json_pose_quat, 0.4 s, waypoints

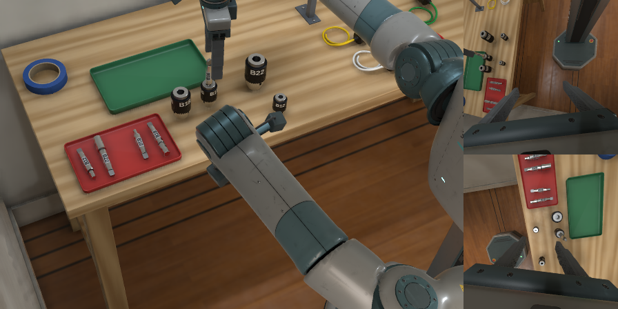R 394 -560 239, 0 0 -100, -29 -96 0, 79. L 511 -197 285, -28 -24 -93, -24 95 -18, 117. Camera 870 407 1242, -30 -55 -78, -89 45 3
{"right": {"position": [0.394, -0.560, 0.239], "rotation": [0.002, -0.989, 0.146, -0.002], "gripper": 0.079}, "left": {"position": [0.511, -0.197, 0.285], "rotation": [0.154, 0.108, -0.976, 0.107], "gripper": 0.117}}

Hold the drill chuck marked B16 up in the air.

{"right": {"position": [0.377, -0.603, 0.210], "rotation": [0.001, -0.978, 0.207, 0.001], "gripper": 0.064}, "left": {"position": [0.498, -0.229, 0.274], "rotation": [0.213, 0.149, -0.955, 0.146], "gripper": 0.114}}
